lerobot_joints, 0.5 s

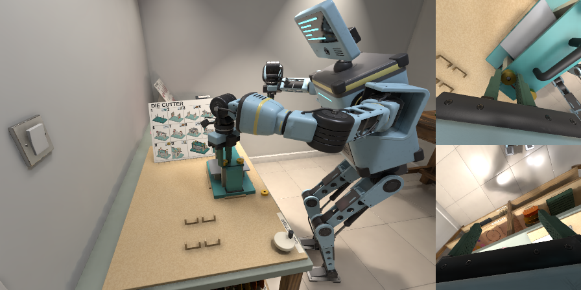R joints 107 46 -57 127 -79 115 -98, 383 -202 1041, 0 0 -100, 0 100 0, 110. L joints 119 46 -85 74 90 -96 166, 601 353 979, 1 -1 -100, -67 -74 0, 27. Torso joints 409. Base. Camera 539 996 1359, 12 -89 -43, -99 -12 -3
{"right_j1.pos": 107.1, "right_j2.pos": 45.6, "right_j3.pos": -57.3, "right_j4.pos": 126.7, "right_j5.pos": -79.2, "right_j6.pos": 114.5, "right_j7.pos": -98.4, "right_grip.pos": 100, "left_j1.pos": 118.8, "left_j2.pos": 46.0, "left_j3.pos": -85.5, "left_j4.pos": 73.9, "left_j5.pos": 89.9, "left_j6.pos": -95.7, "left_j7.pos": 165.9, "left_grip.pos": 25, "t1.pos": 408.7, "forward.pos": 0.0, "left.pos": 0.0, "turn_left.pos": 0.0}

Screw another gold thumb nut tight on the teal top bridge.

{"right_j1.pos": 107.1, "right_j2.pos": 45.6, "right_j3.pos": -57.3, "right_j4.pos": 126.8, "right_j5.pos": -79.2, "right_j6.pos": 114.5, "right_j7.pos": -98.4, "right_grip.pos": 100, "left_j1.pos": 118.7, "left_j2.pos": 46.1, "left_j3.pos": -85.6, "left_j4.pos": 74.2, "left_j5.pos": 89.8, "left_j6.pos": -95.7, "left_j7.pos": 132.7, "left_grip.pos": 12, "t1.pos": 408.7, "forward.pos": 0.0, "left.pos": 0.0, "turn_left.pos": 0.0}
